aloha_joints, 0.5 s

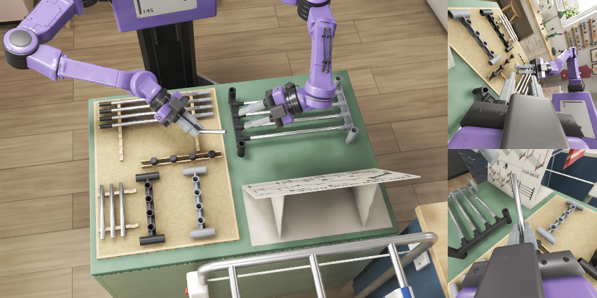R joints 99 43 69 117 -146 -33 78, 553 6 129, 64 63 -45, 73 -68 8, 11. L joints 92 44 90 65 3 -91 -5, 605 139 229, -8 -92 -39, -67 -24 70, 30. Torso joints 675. Base. Camera 1274 -91 1357, -46 12 -88, 23 97 1
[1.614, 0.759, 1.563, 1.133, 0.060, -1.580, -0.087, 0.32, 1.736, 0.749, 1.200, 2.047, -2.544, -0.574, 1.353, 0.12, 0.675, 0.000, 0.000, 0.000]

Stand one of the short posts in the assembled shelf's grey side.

[1.608, 0.764, 1.562, 1.145, 0.057, -1.567, -0.096, 0.32, 1.712, 0.736, 1.216, 2.042, -2.615, -0.455, 1.292, 0.00, 0.675, 0.000, 0.000, 0.000]
